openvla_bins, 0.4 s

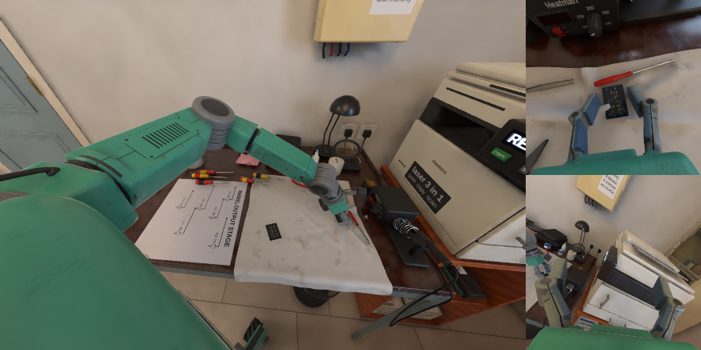R 509 32 105, 6 -59 81, 95 -22 -23, 116. L 292 146 623, 56 61 55, 4 65 -76, 46. Base. Head 36 40. Camera 531, 0 -76 -64

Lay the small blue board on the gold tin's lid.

128 128 128 128 128 128 255 132 127 127 128 128 128 100 128 128 128 128 128
